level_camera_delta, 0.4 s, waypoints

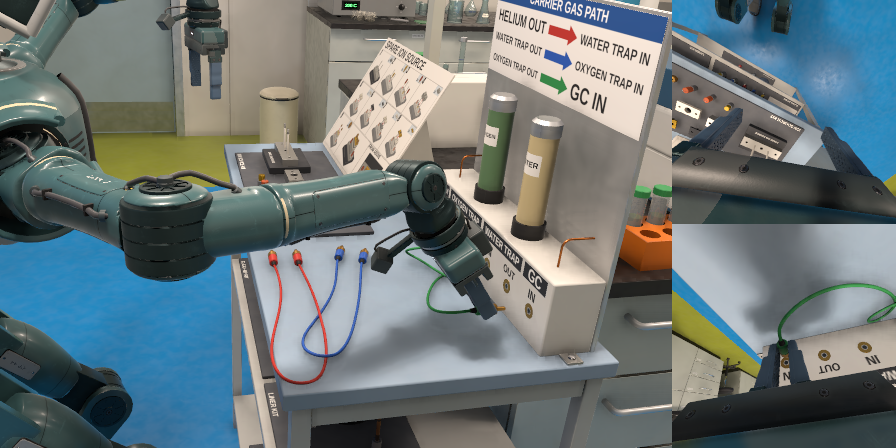R 220 456 778, 54 83 12, -22 0 98, 13. L -251 323 1377, 0 100 0, -49 0 87, 110. Base. Camera 512, 2 41 91, 100 -5 0

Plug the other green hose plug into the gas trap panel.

R510501502500500500487 B500500500
